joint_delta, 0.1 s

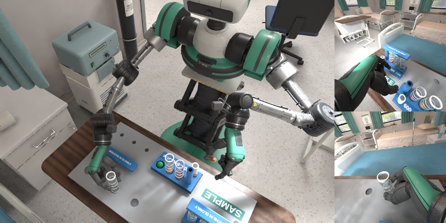R joints 63 21 -42 72 49 -48 56, 718 -39 923, 15 71 -69, 98 -20 1, 15, tips 15 24 125, 16 65 126, 6 44 74, -10 40 66, -21 39 60. L joints 62 63 -39 130 40 -94 113, 533 239 1035, 48 -34 -81, -59 -81 0, 36, tips 15 -11 124, 15 -82 126, 7 -43 74, -10 -40 66, -22 -39 60. Torso joints 215. Base. Camera 905 310 1742, -53 -34 -78, -54 84 0

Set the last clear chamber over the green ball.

R500500500500500500500485t502522493i503480492m500500497r500500497l501500497 L500500500500500500500501t501500500i500500500m500500500r500500499l500500500
